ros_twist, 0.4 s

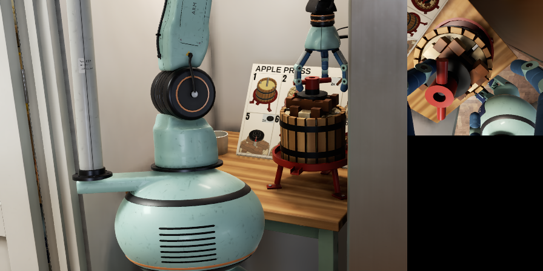R 166 -352 1017, 0 0 -100, -97 25 0, 109, tips 0 -63 147, 53 31 147, -54 31 147. Base. Camera -1533 -68 1423, 95 2 -30, 0 -100 -6

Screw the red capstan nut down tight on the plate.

twist: {linear: {x: -0.060, y: -0.002, z: 0.000}, angular: {x: 0.00, y: 0.00, z: 0.00}}
gripper: {position: 0.108}
thumb: {thumb_x: 0.000, thumb_y: 0.000, thumb_z: 0.000}
index: {index_x: 0.000, index_y: 0.000, index_z: 0.000}
middle: {middle_x: 0.000, middle_y: 0.000, middle_z: 0.000}
cmd_vel: {linear: {x: 0.000, y: 0.000}, angular: {z: 0.000}}
